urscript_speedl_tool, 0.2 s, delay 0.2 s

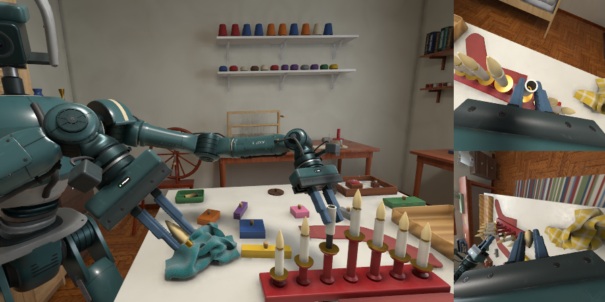R -74 186 313, 67 74 -6, -69 58 -44, 17. L 229 258 488, 18 72 -67, -97 1 -25, 20. Base. Camera 1206, -1 20 98, 100 3 0

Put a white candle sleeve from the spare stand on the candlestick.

speedl(in_tool([0.000, 0.000, 0.000, 0.00, 0.00, 0.00]), a=5) # right
rq_move(222) # right
speedl(in_tool([-0.041, 0.001, 0.045, 0.00, 0.00, 0.00]), a=5) # left
rq_move(218) # left
set_base([0.000, 0.000, 0.00])
